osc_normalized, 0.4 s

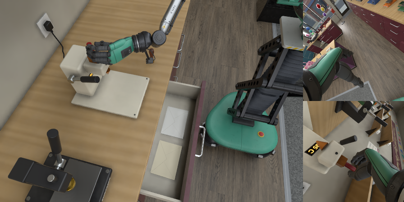R 351 -834 448, -13 -99 -1, 99 -13 -1, 29, tips 15 26 125, 21 69 126, 4 70 125, -12 71 122, -27 75 109. L 549 -8 646, 0 0 -100, -100 0 0, 96, tips 15 12 123, 21 -106 124, 4 -106 125, -13 -107 122, -28 -104 102. Camera 777 -510 937, -48 -14 -87, -25 97 -2

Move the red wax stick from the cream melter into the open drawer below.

[-0.002, -0.027, 0.000, 0.000, 0.000, 0.000, 0.71, 0.001, 0.037, -0.001, 0.000, -0.034, -0.006, 0.000, -0.037, 0.000, 0.000, -0.038, 0.000, -0.001, -0.036, 0.000, 0.000, 0.000, 0.000, 0.000, 0.000, 0.000, -1.00, 0.000, 0.000, 0.000, 0.000, 0.000, 0.000, 0.000, 0.000, 0.000, 0.000, 0.000, 0.000, 0.000, 0.000, 0.000]
